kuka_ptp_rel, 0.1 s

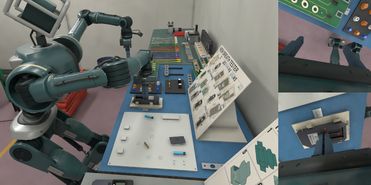R joints 101 9 -103 83 -76 81 -9, 463 16 46, -2 0 -100, -98 18 2, 3. L joints -26 117 34 112 114 -86 35, 387 343 145, 0 0 -100, 0 -100 0, 110. Torso joints 270. Base. Camera 404 -881 567, 3 87 -49, 100 -6 -5

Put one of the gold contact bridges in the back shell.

R: PTP_REL {A1 0.05, A2 0.03, A3 0.03, A4 0.07, A5 -0.01, A6 -0.01, A7 0.06}
R: GRIP(16.7)
